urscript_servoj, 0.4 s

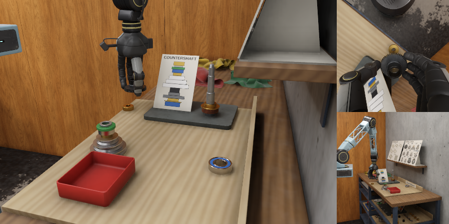R joints -29 41 24 118 -30 27 -60, 432 435 97, -2 2 -100, -70 71 3, 68, tips 0 -44 176, 30 36 177, 0 48 178, -30 39 178. Torso joints 649. Camera 960 -362 373, -42 83 -37, 89 45 -2
servoj([-0.5050, 0.7079, 0.4175, 2.0544, -0.5264, 0.4777, -1.0461])
rq_move(140)
set_thumb([0.000, -0.044, 0.176])
set_index([0.030, 0.036, 0.177])
set_middle([0.000, 0.048, 0.178])
set_ring([-0.030, 0.039, 0.178])
set_torso([0.649])

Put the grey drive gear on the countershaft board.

servoj([-0.5167, 0.7239, 0.4040, 2.0557, -0.5387, 0.4566, -1.0354])
rq_move(165)
set_thumb([0.000, -0.026, 0.172])
set_index([0.030, 0.031, 0.176])
set_middle([0.000, 0.033, 0.176])
set_ring([-0.030, 0.031, 0.176])
